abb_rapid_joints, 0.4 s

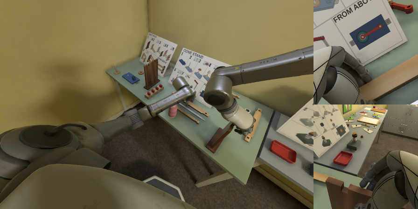R joints 108 40 -110 111 -87 98 27, 502 -186 198, 41 -17 -90, -39 -92 0, 30, tips 15 28 134, 25 74 135, 6 74 135, -11 74 131. L joints 41 13 -34 84 26 -70 25, 723 22 17, -4 -11 -99, -92 39 0, 33, tips 14 -26 134, 25 -75 136, 6 -75 135, -11 -75 131. Torso joints 676. Base. Head 23 49. Camera 128 31 612, 60 26 -75, 39 -92 0
T_ROB_R: MoveAbsJ [108.3,40.4,-110.0,111.4,-86.9,98.3,26.9], vmax, fine, tool0;
T_ROB_R: g_MoveTo 30.0;
T_ROB_R: Set_thumb [14.8,27.6,134.3];
T_ROB_R: Set_index [24.7,73.8,135.1];
T_ROB_R: Set_middle [6.4,73.7,135.1];
T_ROB_R: Set_ring [-11.2,74.1,131.4];
T_ROB_L: MoveAbsJ [40.8,13.0,-34.4,83.9,26.2,-70.4,25.1], vmax, fine, tool0;
T_ROB_L: g_MoveTo 33.1;
T_ROB_L: Set_thumb [14.4,-25.7,134.3];
T_ROB_L: Set_index [24.8,-74.8,135.8];
T_ROB_L: Set_middle [6.4,-75.2,135.5];
T_ROB_L: Set_ring [-11.2,-75.2,131.5];
Set_torso [676.4];
Set_base [0.0,0.0,0.0];
Set_head [23.2,48.6];

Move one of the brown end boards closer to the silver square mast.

T_ROB_R: MoveAbsJ [105.9,38.8,-110.9,110.7,-88.8,97.1,28.4], vmax, fine, tool0;
T_ROB_R: g_MoveTo 17.9;
T_ROB_R: Set_thumb [16.1,34.7,134.3];
T_ROB_R: Set_index [24.7,68.5,135.1];
T_ROB_R: Set_middle [6.4,67.1,135.2];
T_ROB_R: Set_ring [-11.2,67.0,131.4];
T_ROB_L: MoveAbsJ [40.8,13.1,-34.4,84.0,26.2,-70.4,25.1], vmax, fine, tool0;
T_ROB_L: g_MoveTo 16.3;
T_ROB_L: Set_thumb [17.0,-51.3,126.5];
T_ROB_L: Set_index [23.8,-61.1,132.0];
T_ROB_L: Set_middle [6.4,-67.9,133.3];
T_ROB_L: Set_ring [-11.2,-69.7,130.5];
